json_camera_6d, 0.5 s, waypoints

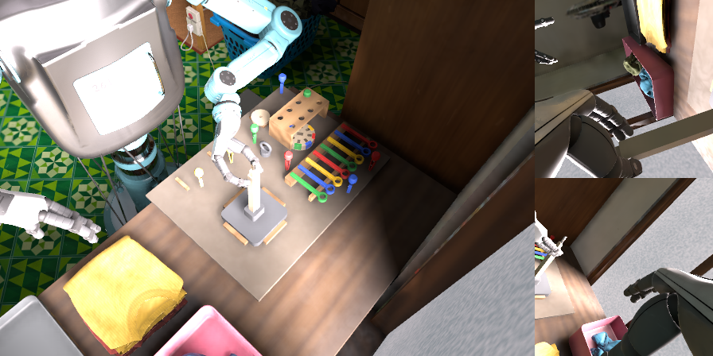R -338 90 688, 32 53 78, 94 -8 -33, 96, tips 15 -12 123, 21 106 124, 4 106 125. L -39 -5 923, 69 72 4, 59 -59 55, 31, tips 10 -22 124, 22 -67 126, 6 -69 126. Base. Camera 991, 2 -53 -85
{"right": {"position": [-0.338, 0.090, 0.688], "rotation": [0.120, -0.842, 0.525, 0.939, -0.075, -0.334], "gripper": 0.096, "thumb": [0.015, -0.012, 0.123], "index": [0.021, 0.106, 0.124], "middle": [0.004, 0.106, 0.125]}, "left": {"position": [-0.039, -0.005, 0.923], "rotation": [-0.421, 0.352, 0.836, 0.591, -0.592, 0.547], "gripper": 0.031, "thumb": [0.010, -0.022, 0.124], "index": [0.022, -0.067, 0.126], "middle": [0.006, -0.069, 0.126]}, "base": [0.000, 0.000, 0.000]}

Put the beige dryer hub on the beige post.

{"right": {"position": [-0.338, 0.090, 0.687], "rotation": [0.120, -0.842, 0.526, 0.939, -0.075, -0.334], "gripper": 0.096, "thumb": [0.015, -0.012, 0.123], "index": [0.021, 0.106, 0.124], "middle": [0.004, 0.106, 0.125]}, "left": {"position": [-0.063, -0.034, 0.929], "rotation": [-0.438, 0.357, 0.825, 0.555, -0.614, 0.561], "gripper": 0.036, "thumb": [0.015, -0.021, 0.124], "index": [0.021, -0.073, 0.126], "middle": [0.004, -0.073, 0.126]}, "base": [0.000, 0.000, 0.000]}
